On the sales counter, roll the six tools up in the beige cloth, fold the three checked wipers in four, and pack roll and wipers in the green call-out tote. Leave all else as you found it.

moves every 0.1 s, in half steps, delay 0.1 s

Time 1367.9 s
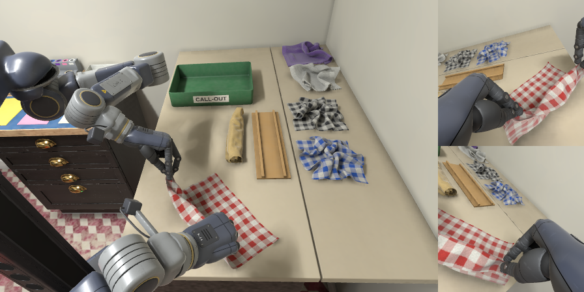C544 R490634317508596526583479552000t516538626i516552626m506545563r490543555l478542551e411616238 L459628357519593469404510473000t517447623i525450626m504445625r490457555l478458550e441600439

hold
hold
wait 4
R500500502 L502502504
R504502502498500502500 L506504506500498502500
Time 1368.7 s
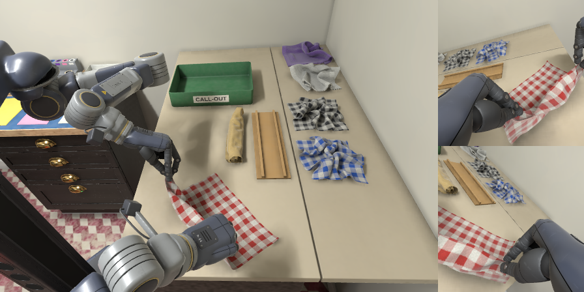C544 R490635316508596525583480552000t516538626i516552626m506545563r490543555l478542551e411616238 L459628357519593469404510473000t517447623i525450626m504445625r490457555l478458550e441600439

R508506504498500506500 L512506508502496504500
R512508504496502506500 L520508511504494504500
R516510507496502508500 L526512513504494504500e494494508
R520512509496502510500 L527512515504492506500e496498510
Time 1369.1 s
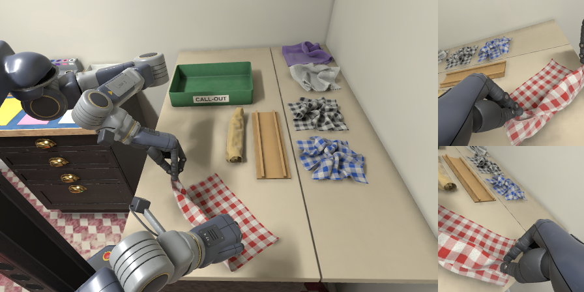C544 R493637317503597523584485552000t516538626i516552626m506545563r490543555l478542551e415614241 L464631359517595472405508470000t517447623i525450626m504445625r490457555l478458550e440600441

R522514511494504510500 L527514517504490506500e498506506
R522514511494504508500 L529516517504492506500e496508506
R522514513496502508500 L527516517504492506500
R520518513498502508500 L523522517502490506500
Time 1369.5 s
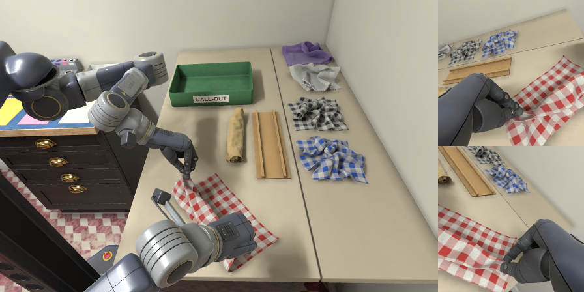C544 R497640319497598519586493550000t516538626i516552626m506545563r490543555l478542551e420612244 L470634363514596475407504464000t517447623i525450626m504445625r490457555l478458550e440601442

R517518515498502508500 L523524517500490506500
R519516515498502508500 L523524517500492506500
R519516515498502508500 L523522517502492506500
R518516513496502508500 L523522517502490506500
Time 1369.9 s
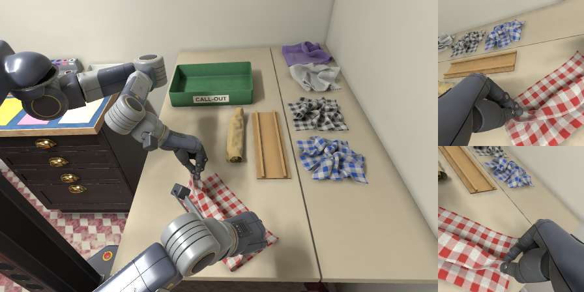C544 R502644322490598518587500549000t516538626i516552626m506545563r490543555l478542551e426611249 L475640366510597477409499458000t517447623i525450626m504445625r490457555l478458550e439604444

R516516513496502506500 L521524515500490506500
R516514513498502506500 L519522515500492506500e498504502
R514514511 L517520515500492506500
R512512510498500504500 L516520513498492506500
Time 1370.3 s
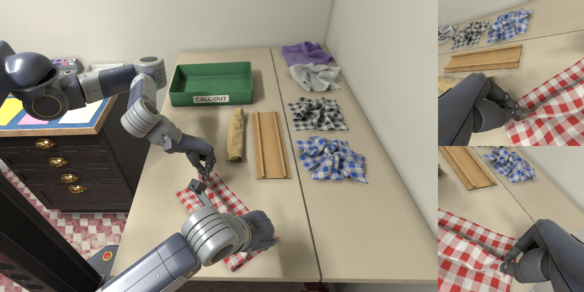C544 R506648325485598516588506548000t515538626i516552626m506545563r490543555l478542551e430611255 L480645370507597478413495452000t517447623i525450626m504445625r490457555l478458550e438606444

R512512508498500504500 L516518511498492504500
R512512510498502504500e513496521 L514518511500494504500
R510514508498502504500e515492521 L512518510498494504500
R510514508 L514518511498492504500
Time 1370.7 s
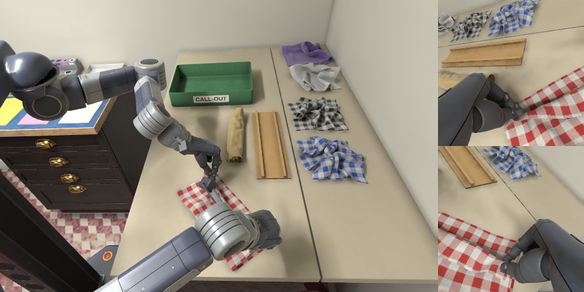C544 R509651327482597514588509547000t515538626i517552626m506545563r490543555l478542551e433610259 L484649372504597477416491447000t517447623i525450626m504445625r490457555l478458550e437608445

R510512508498502502500 L514518511498494504500
R508510508498502504500 L512516508498494504500
R508508504 L510514510500494502500
R506508504498500502500 L508512506500496502500
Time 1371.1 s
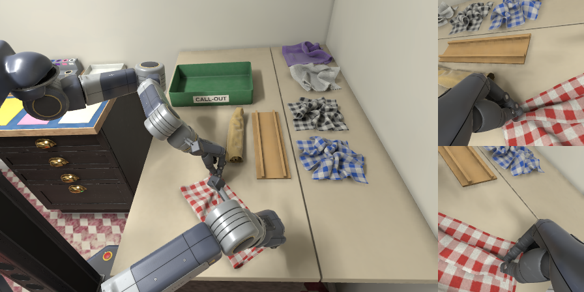C544 R511654329480597513588512546000t515538626i517552626m506545563r490543555l478542551e436610263 L487653374502597475419487443000t516447623i525450626m504445625r490457555l478458550e437610445

R502504504 L506510504500496502500
R500502502 L502506502
R500500500
hold
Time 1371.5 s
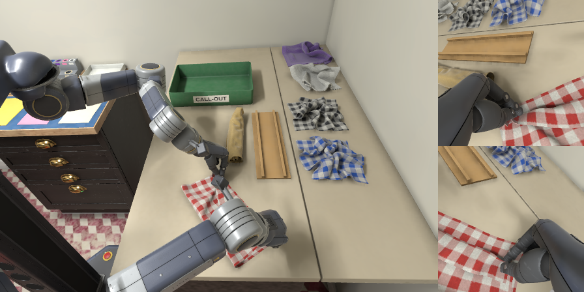C544 R512656329479597512588513546000t515538626i517552626m506545563r490543555l478542551e437610265 L489656375502597475420486441000t516447623i525450626m504445625r490457555l478458550e437611445

hold
Ri504480491 L500498502498500500500t500487495i496510496
Rt501515494i502488495m500500502r500499502l500499501 Lt500497498i498503499m502502498r500501502l501501502
Rt500499498i500505499m500500506r500499504l501498505 Lt499514501i499493500m502493499r500501504l501501503
Rt500488499i499516500m500497509r500498508l501498506 Lt499523502i499484501m502487500r500502508l501502508
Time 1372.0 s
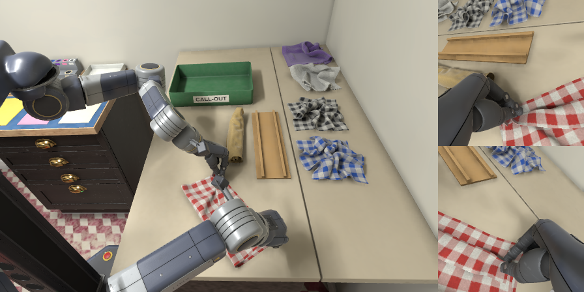C544 R512655329479597512588513546000t515538625i516552626m506545564r490542556l478542551e437610265 L489655376502597475420486442000t517447623i526449626m505444625r490458556l478458551e436612445

Rt499485499i498519500m500499506r500499505 Lt498529502i499485500m502486500r500501505l501502505
Lt500531503i500485501m502487501l500501503
Rt499494500i499505500m500500502r500500502l500500502 Lt499514500i499492499m500495500r500500502l500500502
Rt500499500m500500502 Lt500504500i499496499m499500500l500500502
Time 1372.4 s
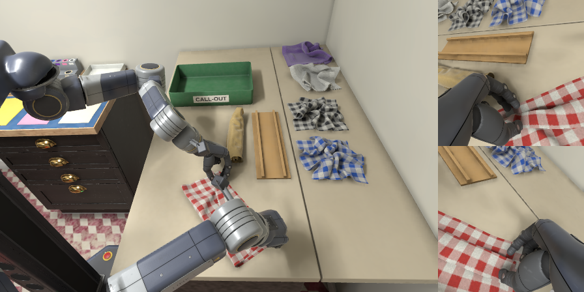C544 R512655329479597512588513546018t515524624i515571626m506543571r490541562l479540557e437610265 L489655376502597475420486442029t515475624i525434626m507429625r490459562l479461557e436612445

Rm500500502r500500502l500500502 Lm499502500r500500502
Rm500501502r500500502 Lt500498500r500500502
Ll500500501
Rr500499501l500499501
Rr500499501
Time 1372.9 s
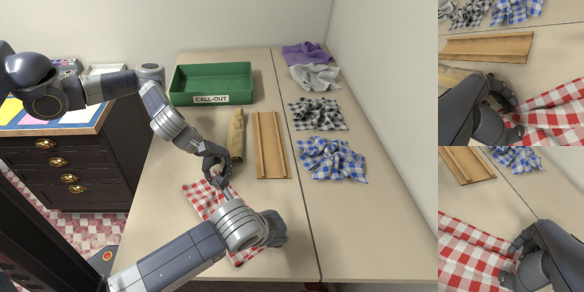C544 R512655329479597512588513546018t515524624i515570626m506544574r490540566l478539559e437610265 L489655376502597475420486442030t515476624i524431625m506431625r490459566l478461560e436612445

hold
hold
Lr500501500
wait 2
R498496500 L496496500502500500500
R498492500 L496492502
R500486500500500498500 L496486502502502498500
R500482498500500496500 L496482506504502498500
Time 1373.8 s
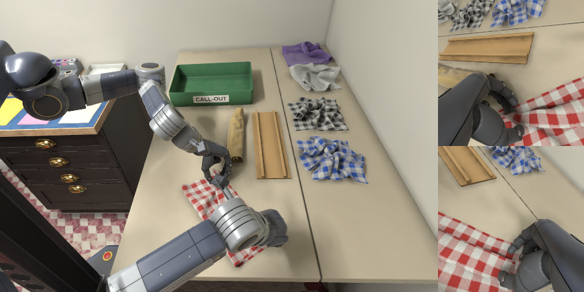C544 R513655329479597512588513546018t515524624i515570626m506544574r490540566l478539560e437610265 L489654376502597476420487442030t515476624i524431625m506431625r490460566l478461560e437611445

R502476496500502494500 L496476508506502498500e504476502
R502472498498502494500 L496472506506502498500e506474498
R502472498498500494500 L496472506506502498500
R504472498500500494500 L496472508506502498500
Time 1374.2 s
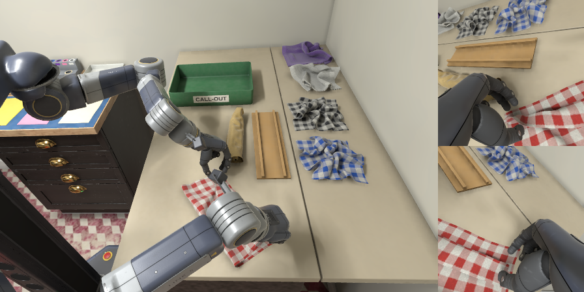C544 R514649329484598512589509546018t515524624i515570626m506544574r490540566l478539560e437607264 L488648378503598480419491443030t515476624i524431625m506431625r490460566l478461560e437606445

R504472498500502494500 L496472508506502496500
R502472498498502494500 L494472508508502496500
R502474498498500494500 L494476508506502498500
R502480498500500494500 L496480506504502498500
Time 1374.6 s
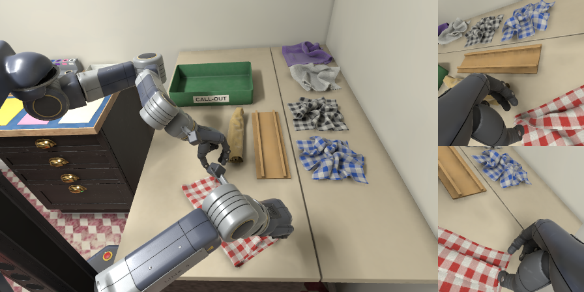C544 R515643328488599511589506545018t515524624i515570626m506544574r490540566l478539560e437605263 L487643379504599485418495443030t515476624i524431625m506431625r490460566l478461560e438603445

R500486498e500488498 L498486504504502498500
R500490498e500490500 L498490502
hold
hold
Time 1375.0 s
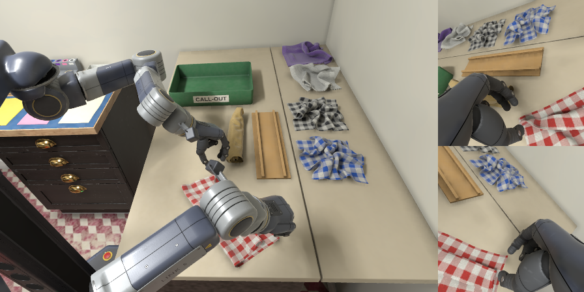C544 R516641328490599512589504545018t515524624i515570626m506544574r490540566l478539560e437603263 L487641380505599487417497444030t515476624i524431625m506431625r490460566l478461560e438601446

hold
R496500500500500498500 L498500494
R492502500502498498500 L498502488500502498500
R488504498506498496500 L497504480500502494500
R486506497510496496500 L497506472500502490500
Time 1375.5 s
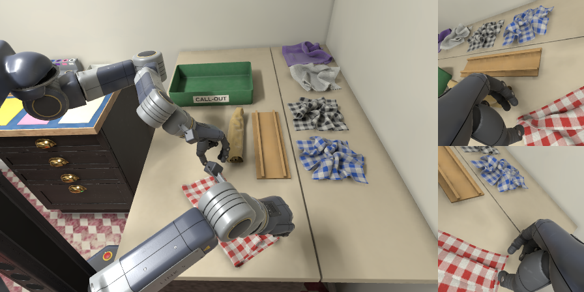C544 R515641328491599513589502546018t515524624i515570626m506544574r490540566l478539560e436604262 L487641379506599487417498445030t515476624i524431625m506431625r490460566l478461560e438601445

R482510495512494494500 L497508466498502488500e513502476
R478512495514494495500 L499510462498502488500e515500473
R474514495516494493500 L500510458500504488500
R474516495518492493500 L500510458498504488500
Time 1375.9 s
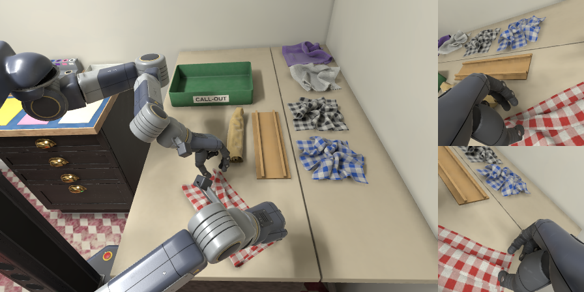C544 R511644327495597524587492549018t515524624i515570626m506544574r490540566l478539560e430613255 L488644369515598487416506447030t515476624i524431625m506431625r490460566l478461560e442602438

R474514497518492493500 L498510458499502486500
R476514497518492493500 L498510460499502486500
R480516497514494495500 L500510460498504488500
R484516499510496496500 L500510460498504488500e511504468
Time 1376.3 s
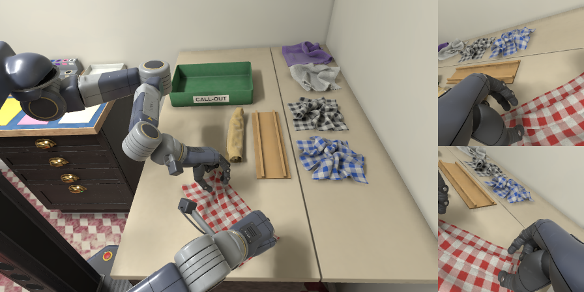C544 R506648327498593536583481552018t515524624i515570626m506544574r490540566l478539560e423623251 L489646360525596485415514449030t515476624i524431625m506431625r490460566l478461560e445605431

R488514500508496496500 L499510462500504488500e511500466
R490512500506496498500 L499512464500502488500e511504466
R494512502504498500500e494510500 L499512470498502490500
R498510502 L501512476498502492500
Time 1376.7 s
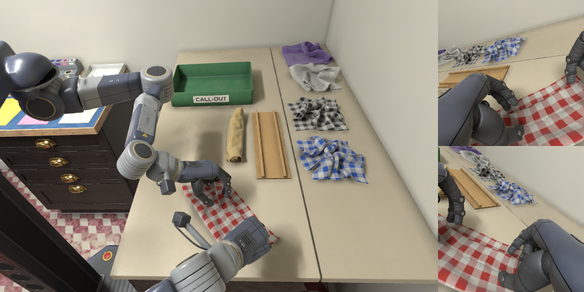C544 R505651327499592540581478553018t515524624i515570626m506544574r490540566l478539560e421627251 L489649352532594485416520450030t515476624i524431625m506431625r490460566l478461560e447605426

R498510502 L503514486
R498510502 L502516494500500498500
R500508502 L502514496
R500508502 L502514498
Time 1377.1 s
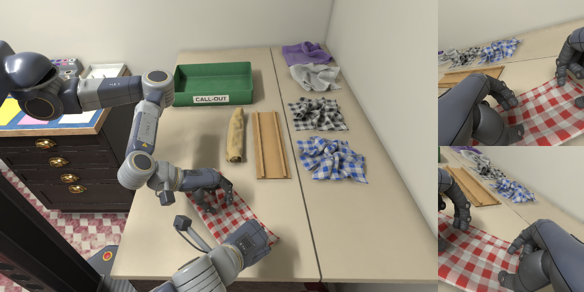C544 R505653327499591541582477553018t515524624i515570626m506544574r490540566l478539560e420628251 L490652349535593484416523451030t515476624i524431625m506431625r490460566l478461560e448607422

R498508502 L502512500
R498506502 L500510500
L500508500
R498500502 L500504500
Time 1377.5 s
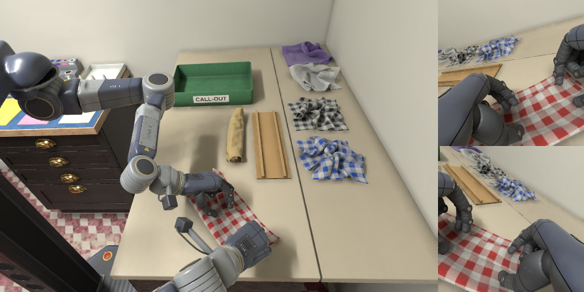C544 R505655327499591541582477553018t515524624i515570626m506544574r490540566l478539560e420629251 L491655349535593484416523451030t515476624i524431625m506431625r490460566l478461560e447608422

hold
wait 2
R500498502 L500500504
R502498502 L502500504
R504498506 L504498506
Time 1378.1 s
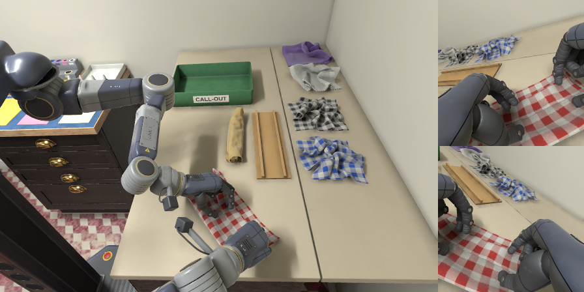C544 R505655327499591541582478553018t515524624i515570626m506544574r490540566l478539560e420629252 L492655349535593484416523451030t515476624i524431625m506431625r490460566l478461560e447609422

R506498508 L508498508
R510498508 L510498508
R512500508 L512498510
R512500510 L512498510
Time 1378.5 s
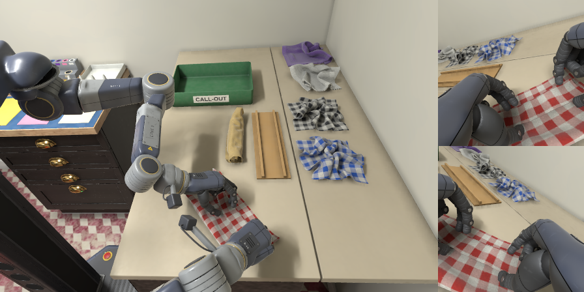C544 R507655328499591541582478553018t515524624i515570626m506544574r490540566l478539560e422628253 L493655350534593484416523451030t515476624i524431625m506431625r490460566l478461560e447609423

R512498510 L512498510
R510498510500500498500 L512498510
R510500510 L512498510498500498500
R512500510 L512498510e498496510
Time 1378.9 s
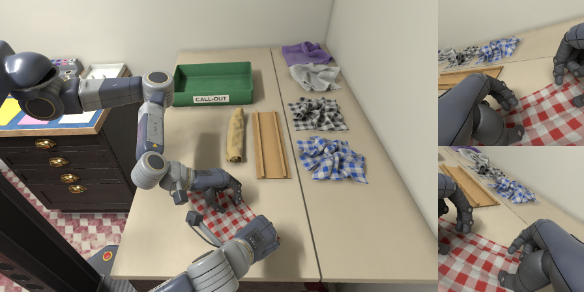C544 R510655331499591541581477553018t515524624i515570626m506544574r490540566l478539560e425628256 L497655353535592484416523451030t515476624i524431625m506431625r490460566l478461560e446609425

R512498510 L512500510e500490506
R510498508 L510498510e500494504
R508498508 L508498508
R506498506 L504498504
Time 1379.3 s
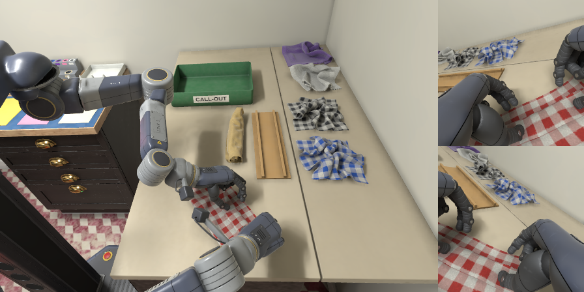C544 R513655333499591541581477553018t515524624i515570626m506544574r490540566l478539560e426627258 L499655354535592483416523451030t515476624i524431625m506431625r490460566l478461560e446607427

L502498502
hold
R498498500
hold
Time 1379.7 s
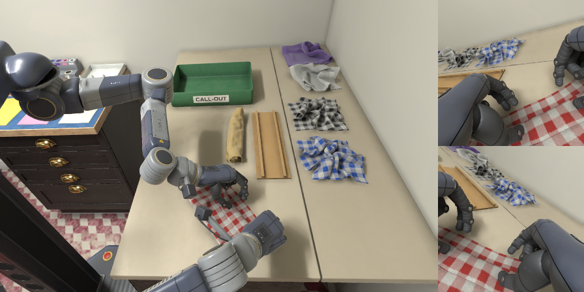C544 R514655333499591541581477553018t515524624i515570626m506544574r490540566l478539560e427627259 L501655355535592483416523451030t515476624i524431625m506431625r490460566l478461560e446607427

hold
R492498500 L492500498
R488498496 L488500496
R484498491500500502500 L486500493
R484498491 L484500491
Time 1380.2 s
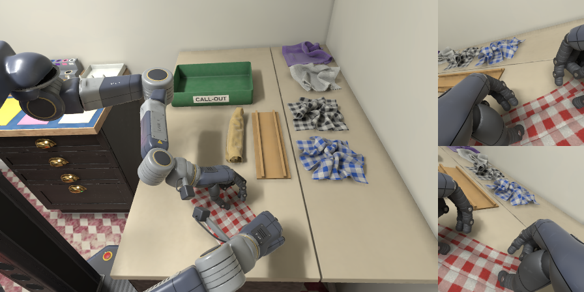C544 R512655332499591541582477553018t515524624i515570626m506544574r490540566l478539560e426627258 L499655354535592483416523451030t515476624i524431625m506431625r490460566l478461560e446608426

R488500496 L488500494502500500500
R494502498 L494500498
R496504500 L498502502
Re502496500
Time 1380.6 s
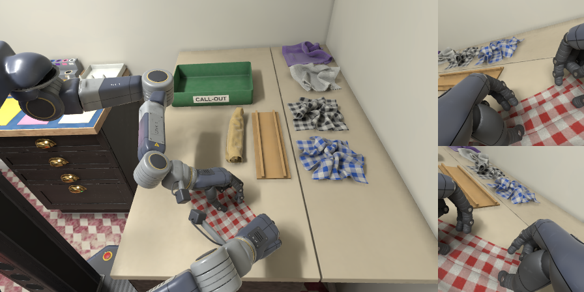C544 R511655331498591541582478553018t515524624i515570626m506544574r490540566l478539560e425628257 L497655353535592484416523451030t515476624i524431625m506431625r490460566l478461560e446608425

hold
L498500500
hold
hold
R500500502 L500498502
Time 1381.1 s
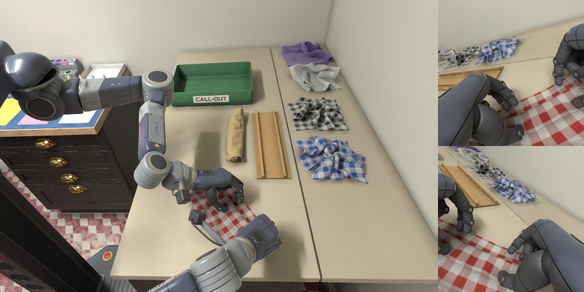C544 R511656331498591541582478553017t515524624i515570626m506544574r490540566l478539560e425627256 L497656353535592484416523451030t515476624i524431625m506431625r490460566l478461560e446608425

hold
R502498504 L502500504
R504498504 L504500506
R506498506 L506500506
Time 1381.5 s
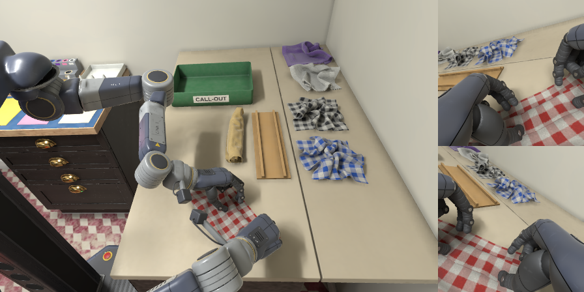C544 R512656332498591541582478553018t515524624i515570626m506544574r490540566l478539560e425627257 L498656353535592484416523451030t515476624i524431625m506431625r490460566l478461560e446608426

R506498506 L508498506498500500500
R508500506 L508498506
R508498506 L506500508
R506498506502500498500 L506500506
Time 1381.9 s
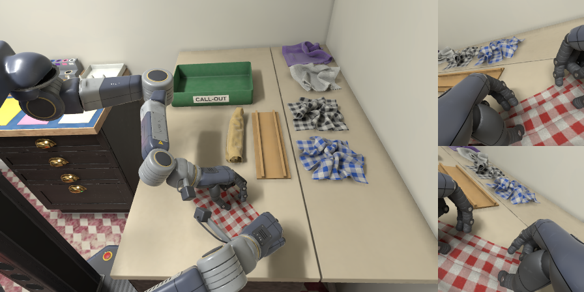C544 R513656333498591541582478553018t515524624i515570626m506544574r490540566l478539560e427627258 L500656355535592483416523451030t515476624i524431625m506431625r490460566l478461560e446609427

R504500504 L504498504
R500500504500500500500 L502498502t500500501
R500498502 L502498502500500500500
hold
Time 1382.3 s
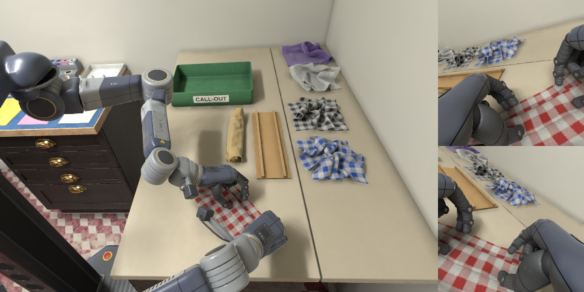C544 R515656334498591541581477553018t515524624i515570626m506544574r490540566l478539560e428627260 L501656355535592483416523451030t515476625i524431625m506431625r490460566l478461560e446609427

Lt499500500
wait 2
R496498500 L496498502
R496496500498500502500 L494496500
R494494500496498504500 L492494500500500502500t500500499
R492490498496498504500 L490492498498502504500
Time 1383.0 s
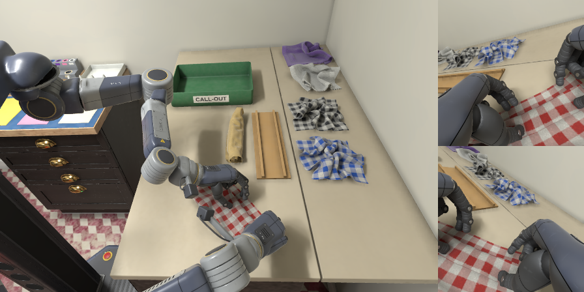C544 R515656334498591541582478553017t515524624i515570626m506544574r490540566l478539560e428626260 L501655356535592483416523451030t515476625i524431625m506431625r490460566l478461560e446608428

R490490496496498504500 L488490498
R492488496496498504500 L488490498
R494490498 L492492500500500502500e502488498
R494494500498498502500 L494494500e502492498
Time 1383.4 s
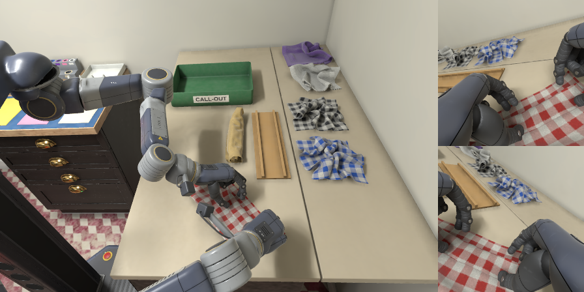C544 R513653333494592538581483556018t515524624i515570626m506544574r490540566l478539560e429623259 L499654355533593482415521451030t515476624i524431625m506431625r490460566l478461560e446607428

hold
hold
hold
R496498500500500502500t500505500i500494500 L496500500498500500500t500496500i500504500m500505500
